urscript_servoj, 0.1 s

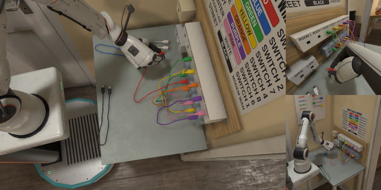R joints -35 33 123 101 -55 41, 633 175 123, 65 20 -73, 28 -96 -1, 1, tips 21 51 176, 23 82 178, 10 64 90, -14 60 80, -31 59 72. Torso joints 556. Camera 451 -270 920, 7 32 -95, 97 -24 -1
servoj([-0.6097, 0.5756, 2.1387, 1.7658, -0.9685, 0.7240])
rq_move(253)
set_thumb([0.021, 0.051, 0.176])
set_index([0.023, 0.082, 0.178])
set_middle([0.010, 0.064, 0.090])
set_ring([-0.014, 0.060, 0.080])
set_little([-0.031, 0.059, 0.072])
set_torso([0.556])

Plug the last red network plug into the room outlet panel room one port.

servoj([-0.6629, 0.5350, 2.0344, 2.1168, -1.1237, 0.6018])
rq_move(255)
set_thumb([0.023, 0.062, 0.173])
set_index([0.025, 0.071, 0.174])
set_middle([0.009, 0.064, 0.089])
set_ring([-0.014, 0.061, 0.079])
set_little([-0.031, 0.059, 0.071])
